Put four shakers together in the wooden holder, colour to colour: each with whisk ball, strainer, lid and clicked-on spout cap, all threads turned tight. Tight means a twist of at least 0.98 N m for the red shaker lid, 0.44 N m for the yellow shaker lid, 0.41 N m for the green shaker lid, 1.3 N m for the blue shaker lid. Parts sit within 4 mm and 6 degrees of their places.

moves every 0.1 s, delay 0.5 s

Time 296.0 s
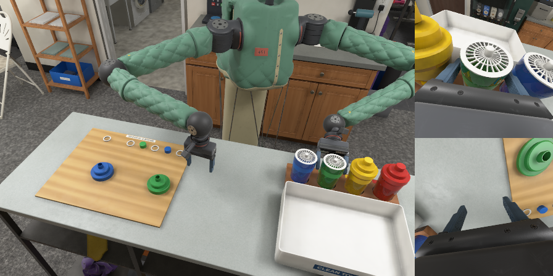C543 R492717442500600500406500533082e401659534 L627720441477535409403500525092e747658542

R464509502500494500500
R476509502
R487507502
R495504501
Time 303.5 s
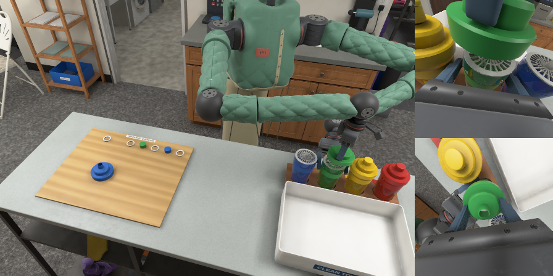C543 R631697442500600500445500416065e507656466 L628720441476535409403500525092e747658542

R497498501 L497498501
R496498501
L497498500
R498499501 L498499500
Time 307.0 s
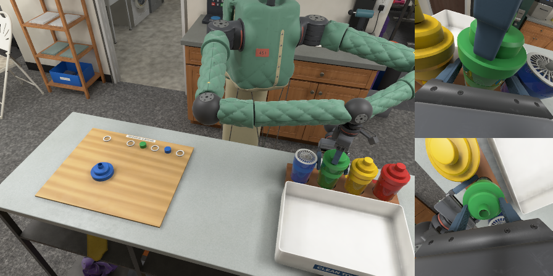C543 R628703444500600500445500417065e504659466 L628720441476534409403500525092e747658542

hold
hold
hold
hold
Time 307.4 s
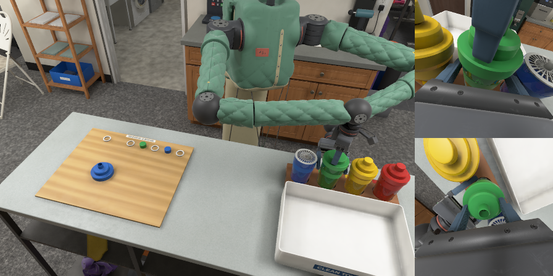C543 R628704443499600498445498417065e504659466 L628720441476534409403500525092e747659542

R500500502
R500492502
R499483502
R499476502 L498497502500500500500
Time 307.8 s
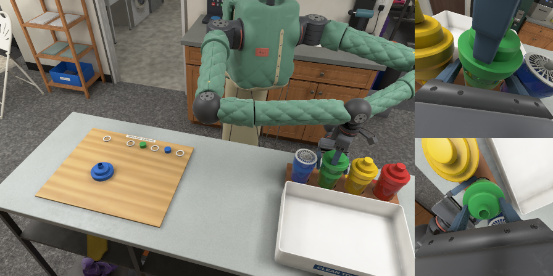C543 R628704443499600497445497417065e504659466 L628720441476534409403500525092e747659542

R501479501
R504487499
R506494496
R507498495
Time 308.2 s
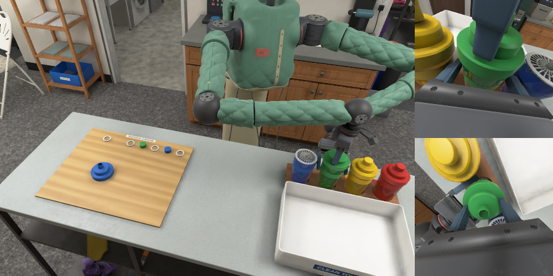C543 R628701443500600500445500417065e504659466 L628721440476534409403500525092e747659542

R504499497
L499499501
hold
hold
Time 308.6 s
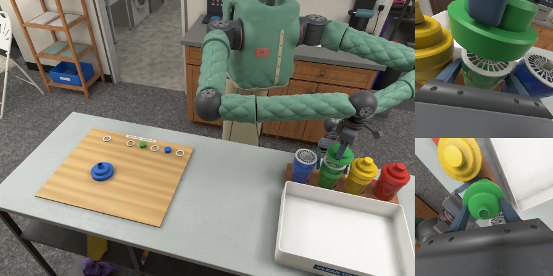C543 R630695442500600500445500416065e507655466 L628720441476534409403500525092e747658542

hold
hold
hold
hold
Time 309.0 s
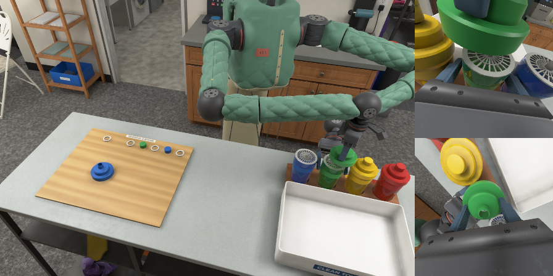C543 R631696441500600500445500417065e508655466 L628720441476534409403500525092e747658542

hold
R491499505
R485501509
R488505507
R495510504
R499512502
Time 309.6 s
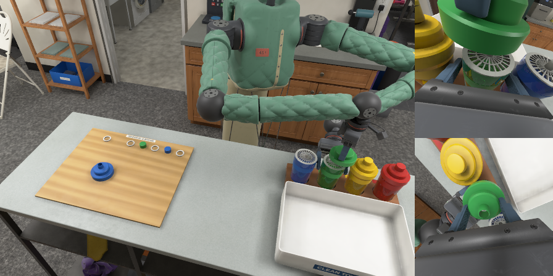C543 R631696441500600500445500417065e508655466 L628720441476534409403500525092e747659542

R500511501
R499509500
R499508501
R499507501
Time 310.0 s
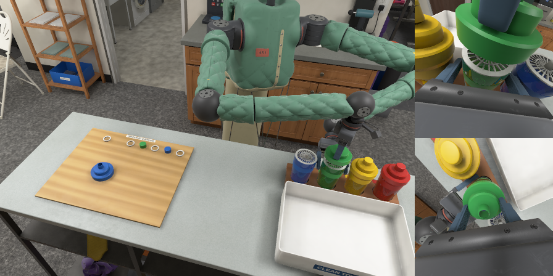C543 R627697444500600500445500417065e504657466 L628720441476534409403500525092e747658542

R499506501
R499504501
R499503501
hold
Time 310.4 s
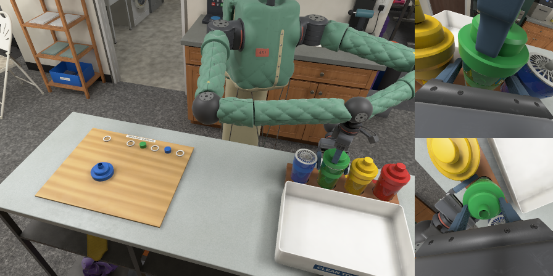C543 R628703443500600500445500417065e504660466 L628721441476534409403500525092e747659542

hold
R499500501
hold
hold
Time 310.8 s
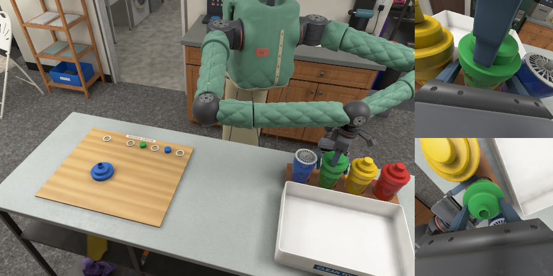C543 R628706444500600500445500417065e504661466 L628720441476534409403500525092e747658542

R499500501500500500512
hold
hold
hold
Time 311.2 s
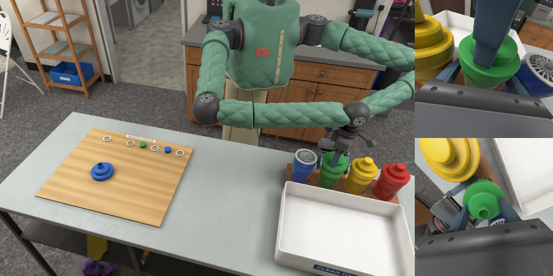C543 R628706444500600500445500417065e504661466 L628720441476534409403500525092e747659542

R498498501500500499460
R498498501500500500460
R499499501500500500460
R499499501500500500460
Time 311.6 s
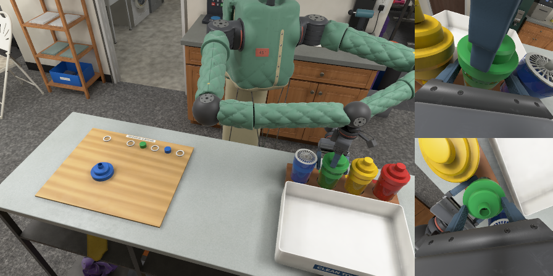C543 R628706443500600500445500417077e504661466 L628721441476534409403500525092e747659542

R499499501500500500490
R499501501500500500490
R499506501500500500490
R499508501499514500500
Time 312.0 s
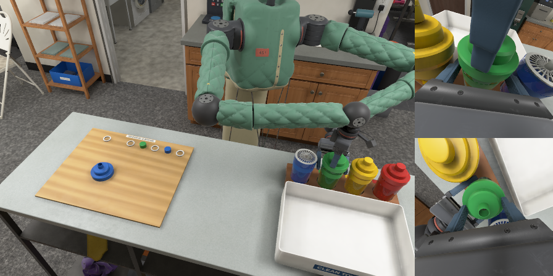C543 R628706443500600500445500416065e504661466 L628720441476534409403500525092e747658542

R499508501499535500500
R499508501500548500500
R499508501500552500500
R498508501500552500500
R498508500500553500500
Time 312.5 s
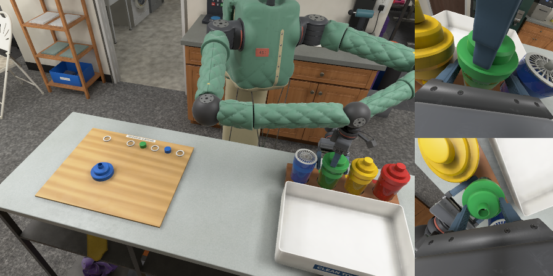C543 R628706443500600500443500418065e504662466 L628720441476534409403500525092e747658542

R498508500500553501500
R498508501500552501500
R497508501500553501500
R496508501500553501500
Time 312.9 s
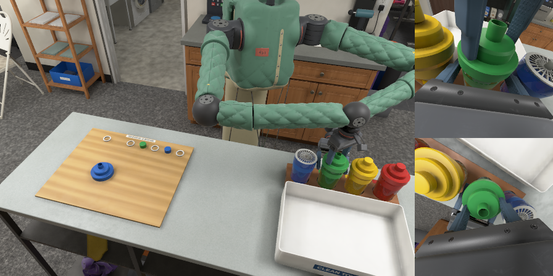C543 R628707444501600500403501474065e504664466 L628721441476534409403500525092e747659542

R496508501500553501500
R496508501501554501500
R497509502501553501500
R497509502501552501500
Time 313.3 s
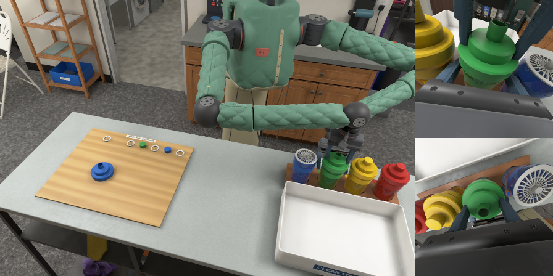C543 R628707444501600500414501551065e504666467 L628720441476534409403500525092e747659542

R497509503502553501500
R497509503502553501500
R498509503502553501500
R498509503502552500500
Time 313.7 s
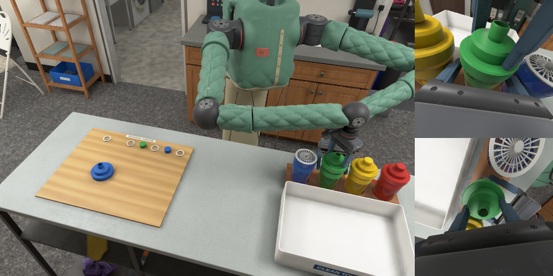C543 R628707443501600499476501597065e504669467 L628720441476534409403500525092e747659542

R498509504502553500500
R498509504502553500500
R499509504502554500500
R499509503502554499500
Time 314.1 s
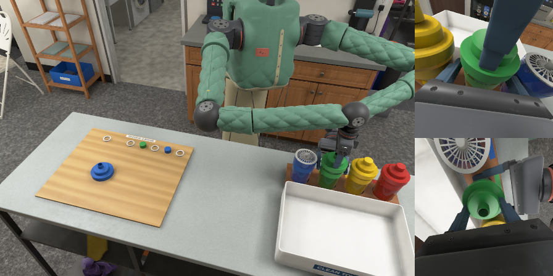C543 R628707443501600498552501585065e505671467 L628720441476534409403500525092e747659542

R499509503502552499500
R499509503501552499500e506522504
R500509503501552499500
R500509503501554499500
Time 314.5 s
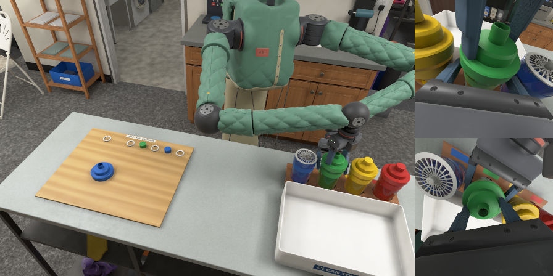C543 R628707443500600498597501523065e506675468 L628720441476534409403500525092e747659542

R500506503501540499500
R500501503501518499512e502500500
R500499503
hold
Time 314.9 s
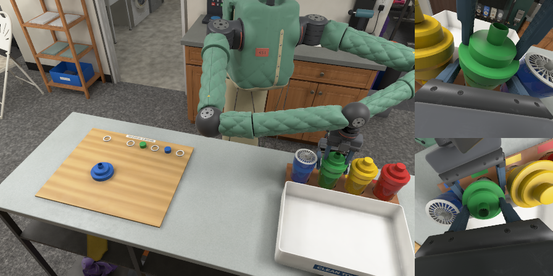C543 R628707443500600499585500447065e507680469 L628720441476534409403500525092e747659542

R498498502500486500500
R498497501500465500500
R498497501500453500500
R498497501500449500500
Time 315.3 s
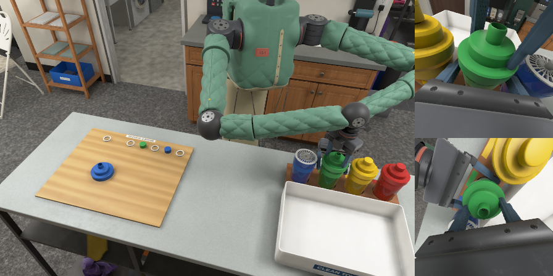C543 R628707443500600500553500415077e508681469 L628721441476534409403500525092e747659542

R499497501500448500500
R499498501500447499500
R499498501500449500500
R499497501500449500500
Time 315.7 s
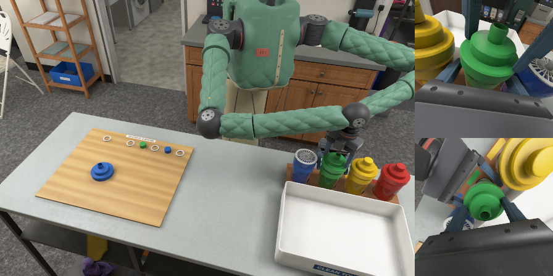C543 R628707443500600500578500437077e507678468 L628720441476534409403500525092e747658542

R499498501500448500500
R499499501500448500500
R499498501500448500500
R499499501500449500500
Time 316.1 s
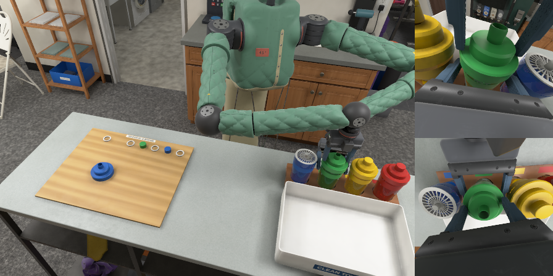C543 R628707444500600500599500511077e506673468 L628720441476534409403500525092e747658542

R499499501500448500500
R499499501500447499500
R498498501501448500500
R498498501500449500500
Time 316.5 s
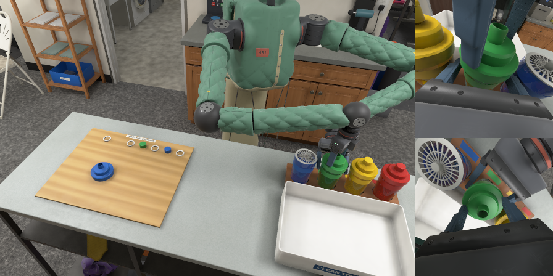C543 R628706443500600500563501578077e505669467 L628720441476534409403500525092e747658542

R499498501500449500500
R499499501500449500500
R499499501500448500500
R499499501500448500500
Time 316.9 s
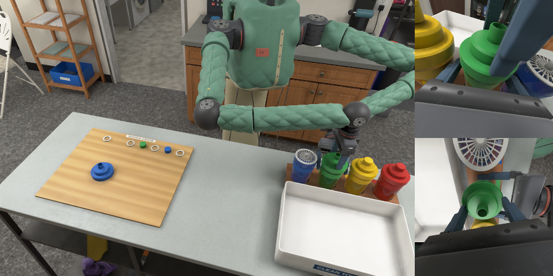C543 R628707443500600500488500599077e504666467 L628720441476534409403500525092e747658542

R499498501500449500500
R498498501500448500500
R498498502500448500500
R499499501500448500500
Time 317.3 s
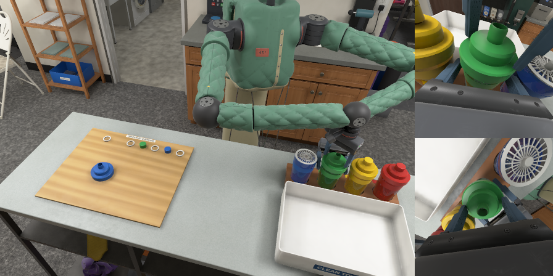C543 R628707443500600500421500562077e504664466 L628720441476534409403500525092e747658542

R499499501500448500500
R499499501500449500500
R499499501500463500500
R499500501500482500500
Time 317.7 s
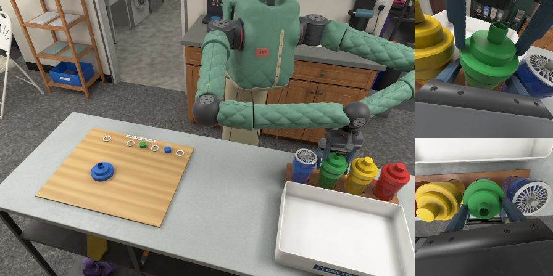C543 R628707443500600500401500489077e504661466 L628720441476534409403500525092e747658542

R498500501
hold
hold
R499499501500500500460
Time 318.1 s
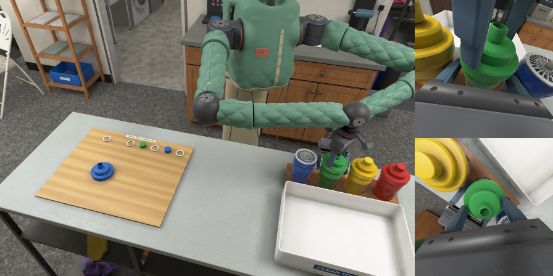C543 R628707443500600500435500424077e504660466 L628720441476534409403500525092e747658542

R499499501500500500460
R499498501500500500460
R499498501
R499498501500500500490
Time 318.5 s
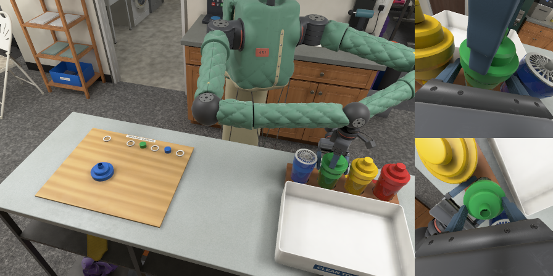C543 R628707443500600500442500418077e503660466 L628720441476534409403500525092e747658542

R499498501500500500490
R499499501500500500490
R499503501
R499507501
hold
R499507501
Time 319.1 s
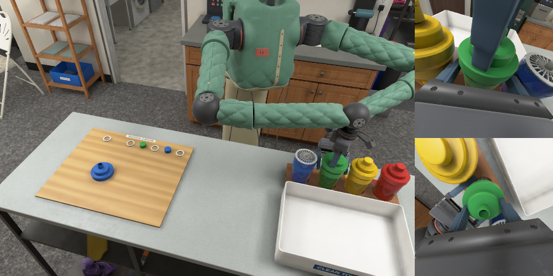C543 R628707443500600500442500418066e504660466 L628720441476534409403500525092e747658542

hold
hold
R499507501500521500500
R499508501500542500500
R499508501500550500500
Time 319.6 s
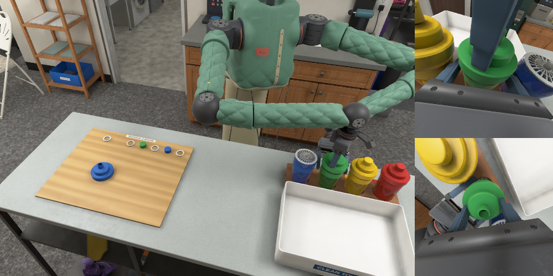C543 R628707443500600500442500418066e504660466 L628720441476534409403500525092e747659542

R499508501500550500500
R499508501500549500500
R498508501500550500500e504515501 L499498501500500500460
R498508501500551500500e505516501 L499498501500500500460
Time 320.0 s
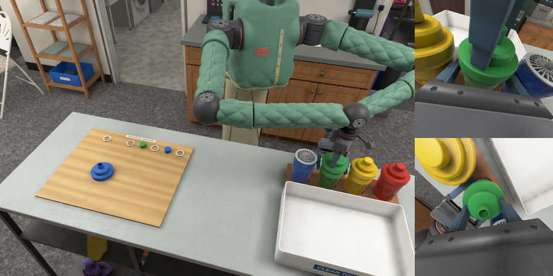C543 R628707443500600500427500432066e504661466 L628720441476534409403500525092e747659542

R498508501500550500500 L498499500500500500460
R498508501500550500500 L498499500500500500460
R498508502500550500500 L499499500500500500490
R498508502500550500500 L499499500500500500490
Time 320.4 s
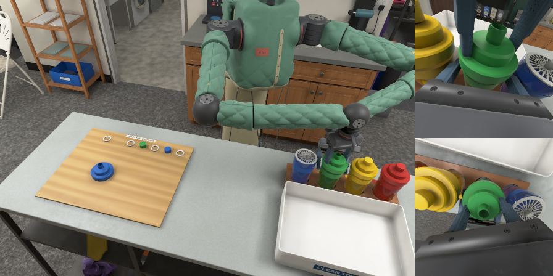C543 R628708443500600500400500500066e504664466 L628720441476534409403500525092e747659542

R498508502500550500500 L499499500500500500490
R498508502500549500500
R498508502500550500500
R498508502500550500500
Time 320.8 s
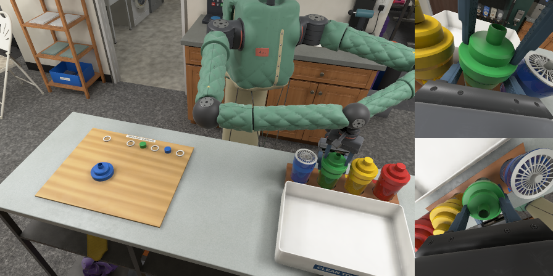C543 R628708443500600500427500569066e504667467 L628720441476534409403500525081e747659542

R498508502500551500500
R498508502501551500500
R498508502501550500500
R498508503500549500500
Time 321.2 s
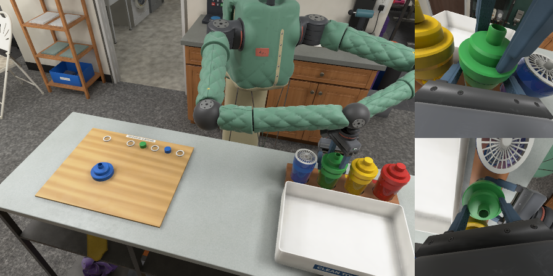C543 R628708443500600500492500600066e505669467 L628720441476534409403500525081e747659542

R498508503500551500500
R498508503501549500500e503507501
R498508503501548500500e500499500
R498508503500534500500e502501500
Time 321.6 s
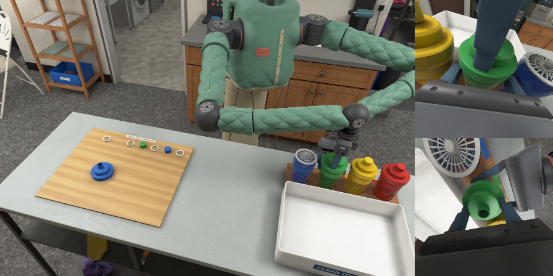C543 R628708443500600500563500578066e505672467 L628720441476534409403500526081e747659542

R499508503500521500500e502506501
R499508503501515500500
R499508503501514500500
R499507503500514500500
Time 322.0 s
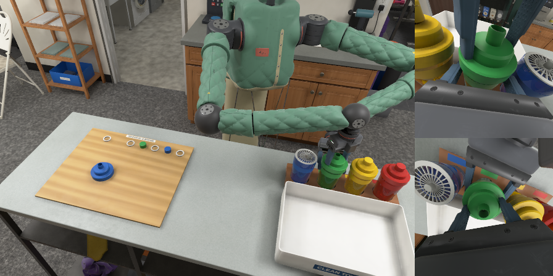C543 R628708443500600500599500514066e505672467 L628720441476534409403500525081e747659542

R499507503500512500500
R499507503500508500500
hold
hold
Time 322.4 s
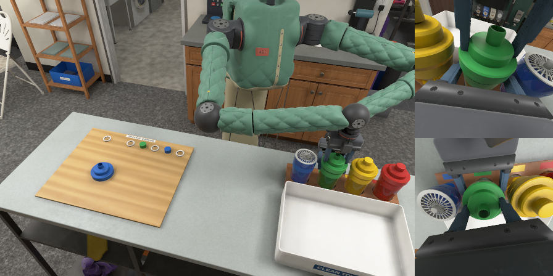C543 R628708443500600500598500482066e505672467 L628720441476534409403500525081e747659542

R499507503500504500500
R499507503500507500500
R499507503500506500500
hold
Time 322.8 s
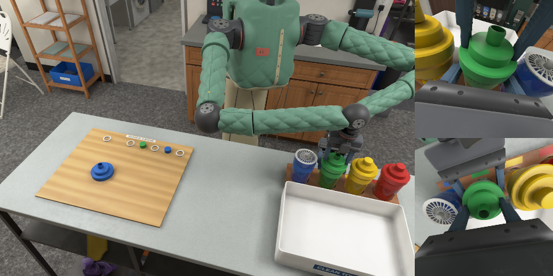C543 R628708443500600500595500468066e505672467 L628720441476534409403500526081e747659542

hold
R499507503501504500500
R499507503501505500500
hold
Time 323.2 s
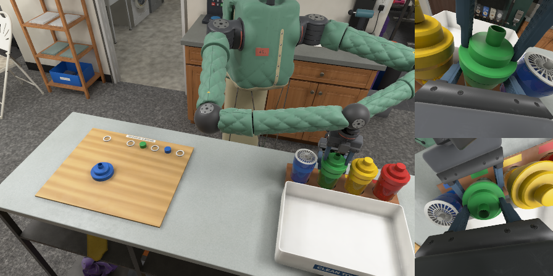C543 R628708443500600499593500463066e506673468 L628720441475534409403500526081e747659543

hold
L499499501500500500500
R499507503500503500500
hold
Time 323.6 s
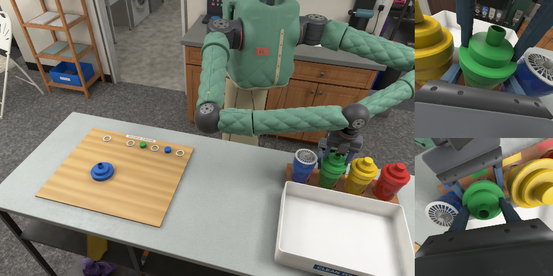C543 R628708443500600500592500461066e506673468 L628720441475534409404500527081e748658543

hold
L499499501500500500500
hold
hold
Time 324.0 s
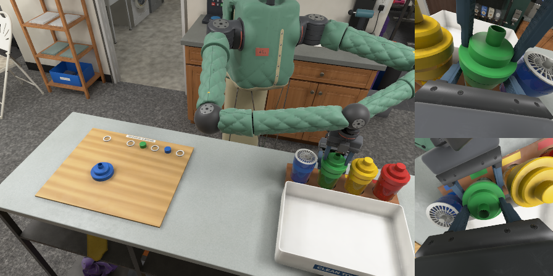C543 R628708443500600499592500460066e505673468 L627720441473533410404500528081e748659543

hold
L499499501500500500511
R500503502
R500499502501500499512
hold
R499498502
R498498503500500500500
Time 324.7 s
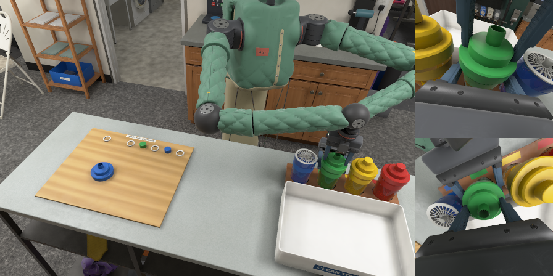C543 R628708443499600499591500459066e506673468 L627720441473533410404500529083e748659543

R498497502
R499488501
R499478501e503481497
R496469502e499468496
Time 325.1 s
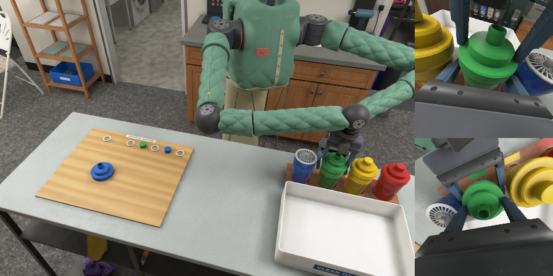C543 R628708443500600500591500459078e506673468 L628721441473534410404499529092e748659544

R491466503e497471497
R479473507500498500500e487485500
R465485510500495500474e471500504
R454497513500493500500e461506507
